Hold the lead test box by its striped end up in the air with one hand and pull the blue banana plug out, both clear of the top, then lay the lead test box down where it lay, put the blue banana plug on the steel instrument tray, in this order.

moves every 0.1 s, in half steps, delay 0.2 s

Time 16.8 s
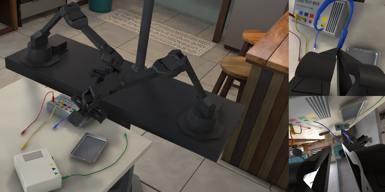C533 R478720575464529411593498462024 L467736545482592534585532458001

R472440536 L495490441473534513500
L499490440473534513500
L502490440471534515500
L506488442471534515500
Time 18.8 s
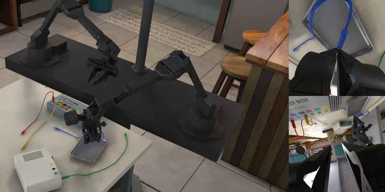C533 R472714584464529412592498462024 L471746522478598501533509406001

hold
hold
hold
hold
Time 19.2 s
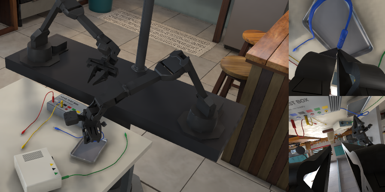C533 R472714584464529412592498462024 L471746522478598501533509406001

hold
hold
hold
L495498496498502507500
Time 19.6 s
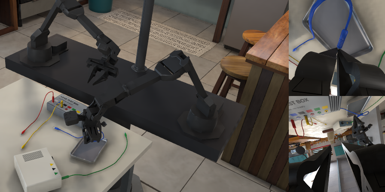C533 R472714584464529412592498462024 L471746522478598501533509406001

L497532500498502504500
L498546501
L498550501
L498530501
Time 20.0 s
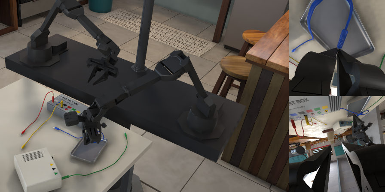C533 R472714584464529412592498462024 L471748522477597501532508406001

L496510501
hold
hold
hold
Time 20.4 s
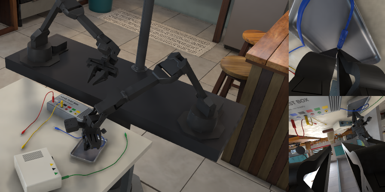C533 R472714584464529412592498462024 L471754522477597501532508406001

hold
L496496501501500502519
hold
hold
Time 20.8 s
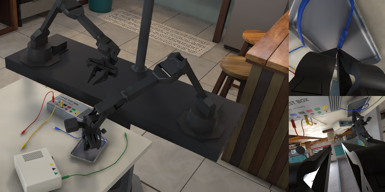C533 R472714584464529412592498462024 L471754522477597501532509406003

hold
L501488492
L497458487498498504500
L500422487496498505500
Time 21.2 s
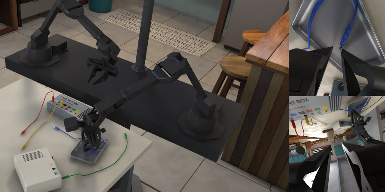C533 R472714584464529412592498462024 L470754523477597502532509406020

L519394495497498502500
L537368509497498502500
L561364524496498501500
L584384534499498498500
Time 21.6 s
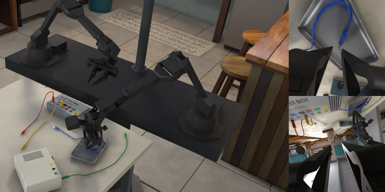C533 R472714584464529412592498462024 L473749523480598502533509406020

L597404541499500498500
L606422547499502498500
L612438548499502498500
L612450545
